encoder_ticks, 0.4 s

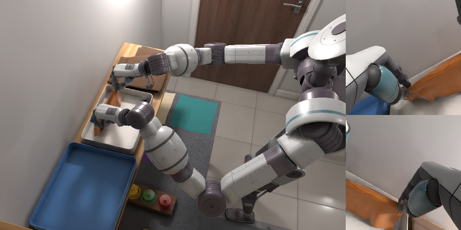R joints 70 14 -53 92 14 -83 52, 837 65 458, 36 4 -93, 93 0 36, 0, tips 21 50 153, 26 63 154, 4 61 155. L joints 51 30 -20 99 24 -74 23, 840 260 438, 37 -3 -93, -93 0 -37, 0, tips 20 -47 153, 32 -63 155, 5 -60 153. Torso joints 569. Base. Camera 420 898 1522, 10 -57 -82, -97 -23 4
2845,2208,1450,3092,2204,1109,2645,0,21,50,153,26,63,154,4,61,155,2631,2385,1818,3171,2319,1201,2314,0,20,-47,153,32,-63,155,5,-60,153,569,0,0,2048

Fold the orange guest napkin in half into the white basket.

2824,2222,1444,3145,2215,1065,2666,0,25,82,139,29,45,145,7,50,149,2600,2402,1826,3222,2332,1159,2329,0,25,-78,140,28,-42,145,6,-53,149,569,0,0,2048
